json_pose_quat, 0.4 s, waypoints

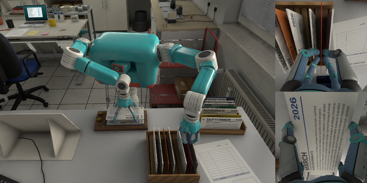R 377 71 806, 1 0 -100, -83 56 0, 126, tips 0 -82 118, 82 0 117, 0 81 118, -82 0 117. L 581 409 883, 1 0 -100, -83 56 -1, 15, tips 0 14 123, 14 0 123, 0 -14 123, -15 0 123. Base. Camera 1230 325 1583, -80 -17 -57, -19 98 -2
{"right": {"position": [0.377, 0.071, 0.806], "rotation": [0.003, -0.470, 0.883, -0.001], "gripper": 0.126, "thumb": [0.000, -0.082, 0.118], "index": [0.082, 0.000, 0.117], "middle": [0.000, 0.081, 0.118], "ring": [-0.082, 0.000, 0.117]}, "left": {"position": [0.581, 0.409, 0.883], "rotation": [0.004, -0.471, 0.882, -0.003], "gripper": 0.015, "thumb": [0.000, 0.014, 0.123], "index": [0.014, 0.000, 0.123], "middle": [0.000, -0.014, 0.123], "ring": [-0.015, 0.000, 0.123]}, "base": [0.000, 0.000, 0.000]}

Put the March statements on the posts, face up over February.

{"right": {"position": [0.376, 0.071, 0.798], "thumb": [0.000, -0.072, 0.122], "index": [0.070, -0.002, 0.123], "middle": [-0.001, 0.070, 0.123], "ring": [-0.068, -0.002, 0.123]}, "left": {"position": [0.581, 0.410, 0.871], "rotation": [0.003, -0.467, 0.884, -0.002]}}
